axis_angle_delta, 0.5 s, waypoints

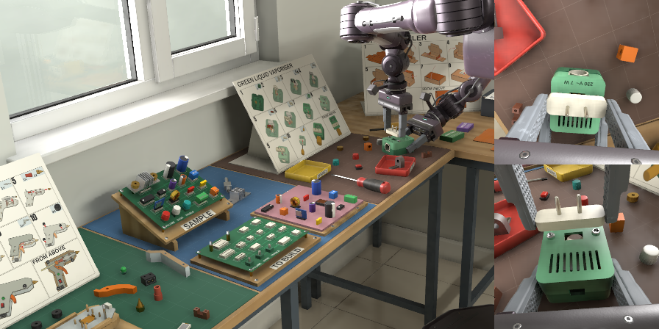R 455 -69 758, 20 87 -45, 97 -23 -1, 66. L 461 -38 815, 0 0 -100, 97 -24 0, 63. Base. Camera -827 1508 1478, 75 -56 -36, -62 -78 -6

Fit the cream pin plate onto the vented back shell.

right position: 0.0 0.0 0.0; rotation: -0.45 0.89 0.11 0.1; gripper: 5.6
left position: 0.0 -0.1 -1.1; rotation: -0.94 -0.34 0.07 0.2; gripper: 5.3
base: 0.0 0.0 0.0
